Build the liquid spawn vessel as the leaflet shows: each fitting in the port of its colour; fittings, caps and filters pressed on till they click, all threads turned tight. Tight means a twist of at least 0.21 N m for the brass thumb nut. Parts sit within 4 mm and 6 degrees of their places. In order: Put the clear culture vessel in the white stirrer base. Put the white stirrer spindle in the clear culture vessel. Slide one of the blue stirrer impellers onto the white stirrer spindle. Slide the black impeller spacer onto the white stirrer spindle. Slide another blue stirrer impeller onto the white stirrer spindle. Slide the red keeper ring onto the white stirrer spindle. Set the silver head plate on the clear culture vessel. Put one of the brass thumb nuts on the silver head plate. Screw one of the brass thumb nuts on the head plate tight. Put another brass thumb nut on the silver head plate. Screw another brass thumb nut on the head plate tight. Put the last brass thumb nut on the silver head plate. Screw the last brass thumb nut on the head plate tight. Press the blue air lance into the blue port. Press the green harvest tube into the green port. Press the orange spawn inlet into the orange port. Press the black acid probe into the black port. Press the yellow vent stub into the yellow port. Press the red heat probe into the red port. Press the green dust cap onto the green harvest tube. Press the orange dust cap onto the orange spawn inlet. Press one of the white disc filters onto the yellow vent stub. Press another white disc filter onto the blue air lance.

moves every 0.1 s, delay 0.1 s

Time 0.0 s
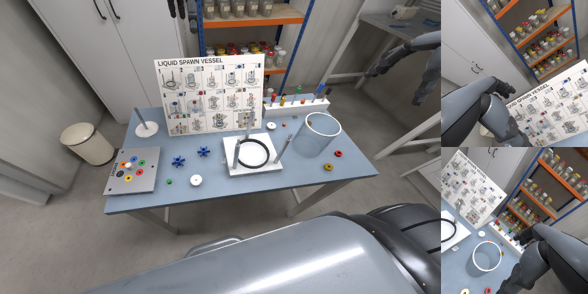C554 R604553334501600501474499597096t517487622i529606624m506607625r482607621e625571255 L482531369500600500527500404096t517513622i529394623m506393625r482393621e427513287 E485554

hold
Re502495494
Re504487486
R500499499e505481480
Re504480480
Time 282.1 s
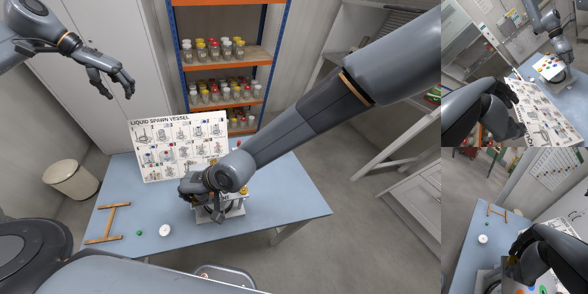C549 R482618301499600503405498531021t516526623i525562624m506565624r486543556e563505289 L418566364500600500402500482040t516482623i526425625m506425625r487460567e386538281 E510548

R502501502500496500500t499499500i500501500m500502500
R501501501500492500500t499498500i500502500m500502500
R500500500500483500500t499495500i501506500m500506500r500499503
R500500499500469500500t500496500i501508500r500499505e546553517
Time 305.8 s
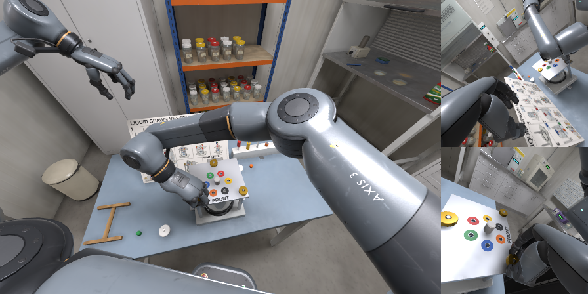C549 R483619302505600497582494443019t516528623i525564624m506565624r486543556e537545299 L418567364500600500402500482040t516482623i526425625m506425625r487460567e386538280 E510548

R502499497500555500500
R501500497500555500500e545508507
R501499496500556500500
R500499496500556501500
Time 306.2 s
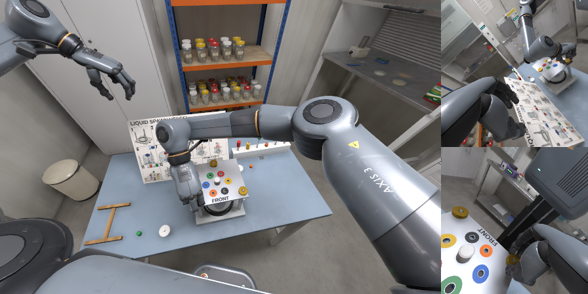C549 R483620302501600495502495400019t516528623i525563624m506565624r486543556e555548302 L418567364500600500402500482040t516482623i526425625m506425625r487460567e386538280 E510548

R500500497500555501500
R499499497500554501500
R499500497500555500500
R499500498500555500500t505530488
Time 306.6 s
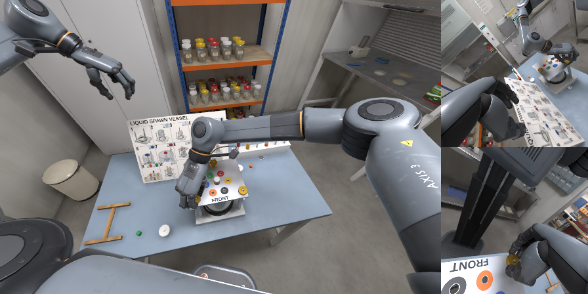C549 R483620302497600496434495425019t516528623i525563624m506565624r486543556e578547299 L418567364500600500402500482040t516482623i526425625m506425625r487460567e385538280 E510548

R499500498500554500500
R499500499501550500500
R499501499500543500500
R499500500500535500500
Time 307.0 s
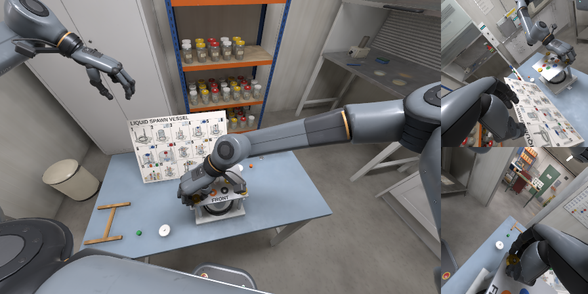C549 R482620301495600500400495500019t516529623i525563624m506565624r486543556e583528295 L418566364500600500402500482040t516482623i526425625m506425625r487460567e385538280 E510548

R500500501500519500500
hold
hold
hold
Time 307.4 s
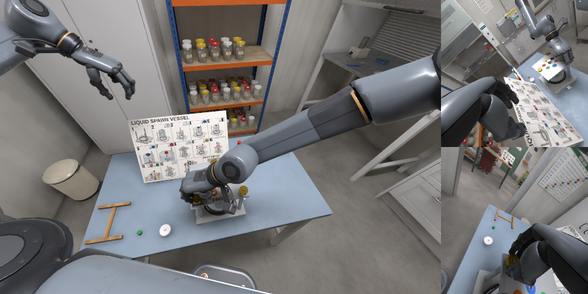C549 R483620302495600501401495516019t516529623i525563624m506565624r486543556e577518293 L418567364500600500402500482040t516482623i526425625m506425625r487460567e386538281 E510548

hold
R500500500501499500500t504525491i499488496m500486494
R500500500501497500500t502511497i500495499m500494498
R500500500500497500500t500499500i500501500m500501500
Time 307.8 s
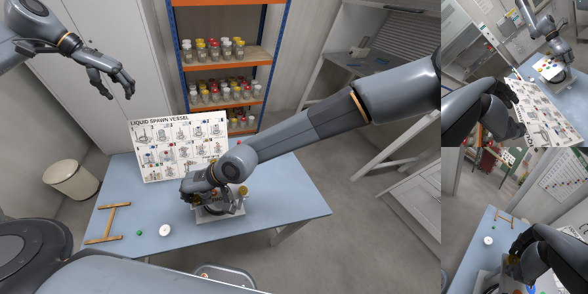C549 R483620302495600501401495515019t516529623i525564624m506565624r486543556e578519293 L418567364500600500402500482040t516482623i526425625m506425625r487460567e386538280 E510548

R500500500499497500500i500501500
R500500500500493500500t500499500i500502500m500502500
R500500499500486501500t500499500i500502500m500502500
R500500500500471501500t500496500i500504500m500504500e523551506
